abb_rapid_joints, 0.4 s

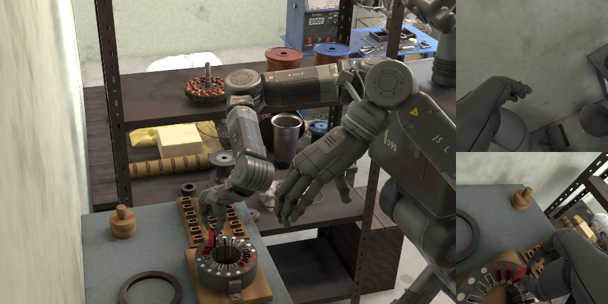R joints 84 25 -98 100 56 -109 141, 472 -145 116, 5 0 -100, 41 -91 2, 5, tips 15 33 124, 16 60 125, 6 45 63, -10 43 56, -22 42 51. L joints 105 55 -62 113 82 -103 54, 425 241 431, 0 0 -100, -100 0 0, 96, tips 15 12 123, 21 -106 124, 4 -106 125, -13 -107 122, -28 -104 102. Torso joints 349. Camera 806 901 964, -29 -81 -50, -94 34 0
T_ROB_R: MoveAbsJ [83.5,24.7,-98.0,100.2,56.3,-109.3,141.2], vmax, fine, tool0;
T_ROB_R: g_MoveTo 4.9;
T_ROB_R: Set_thumb [15.2,32.8,124.1];
T_ROB_R: Set_index [15.6,60.4,124.7];
T_ROB_R: Set_middle [6.3,45.0,62.7];
T_ROB_R: Set_ring [-10.0,43.2,55.6];
T_ROB_R: Set_little [-21.8,41.6,51.0];
T_ROB_L: MoveAbsJ [105.0,55.0,-62.5,113.3,81.5,-103.0,54.1], vmax, fine, tool0;
T_ROB_L: g_MoveTo 96.0;
T_ROB_L: Set_thumb [15.1,12.0,123.1];
T_ROB_L: Set_index [21.1,-105.7,124.2];
T_ROB_L: Set_middle [4.0,-106.2,125.3];
T_ROB_L: Set_ring [-12.5,-106.9,121.6];
T_ROB_L: Set_little [-28.1,-104.4,102.2];
Set_torso [349.2];

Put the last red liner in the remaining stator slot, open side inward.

T_ROB_R: MoveAbsJ [84.3,23.5,-99.1,98.8,57.4,-109.8,140.6], vmax, fine, tool0;
T_ROB_R: g_MoveTo 0.0;
T_ROB_R: Set_thumb [15.3,41.6,121.1];
T_ROB_R: Set_index [16.9,51.8,122.1];
T_ROB_R: Set_middle [6.2,44.6,63.0];
T_ROB_R: Set_ring [-10.3,42.6,55.7];
T_ROB_R: Set_little [-21.1,40.8,51.7];
T_ROB_L: MoveAbsJ [105.0,55.1,-62.4,113.3,81.6,-103.0,54.1], vmax, fine, tool0;
